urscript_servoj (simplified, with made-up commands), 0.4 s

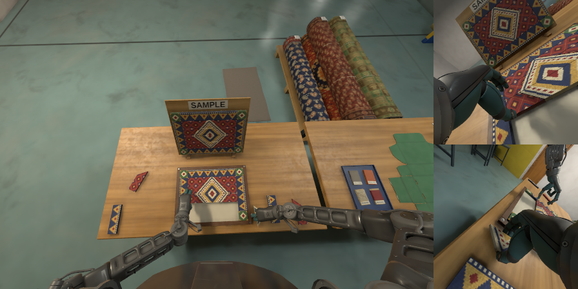R joints 36 62 -116 99 -61 9 71, 139 -246 819, 0 -1 -100, -15 99 -1, 45, tips 15 16 124, 24 76 125, 7 76 125, -10 40 63. L joints -22 38 -56 106 -55 -56 97, 228 153 855, 19 2 -98, -98 -6 -19, 56, tips 16 -11 125, 24 -81 125, 6 -82 125, -11 -42 60. Torso joints 598. Base. Head 0 69. Camera 216 0 1736, 36 0 -93, 0 -100 0
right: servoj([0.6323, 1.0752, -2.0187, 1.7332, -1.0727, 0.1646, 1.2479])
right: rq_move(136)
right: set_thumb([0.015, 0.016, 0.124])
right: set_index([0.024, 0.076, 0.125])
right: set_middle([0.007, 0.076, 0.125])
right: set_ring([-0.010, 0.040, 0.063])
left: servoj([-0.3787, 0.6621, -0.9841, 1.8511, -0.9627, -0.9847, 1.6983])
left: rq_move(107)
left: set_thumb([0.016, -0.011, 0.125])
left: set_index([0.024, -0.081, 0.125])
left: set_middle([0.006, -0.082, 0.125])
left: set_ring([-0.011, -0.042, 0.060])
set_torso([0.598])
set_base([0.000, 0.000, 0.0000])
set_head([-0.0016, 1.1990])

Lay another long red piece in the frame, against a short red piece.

right: servoj([0.8482, 1.1041, -2.2698, 1.8941, -1.1130, -0.0378, 1.4767])
right: rq_move(176)
right: set_thumb([0.015, 0.031, 0.122])
right: set_index([0.024, 0.067, 0.124])
right: set_middle([0.006, 0.067, 0.123])
right: set_ring([-0.010, 0.040, 0.059])
left: servoj([-0.4058, 0.7349, -0.8649, 1.9036, -0.8015, -1.0629, 1.7564])
left: rq_move(108)
left: set_thumb([0.015, -0.011, 0.125])
left: set_ring([-0.010, -0.041, 0.065])
set_base([0.000, 0.000, -0.0001])
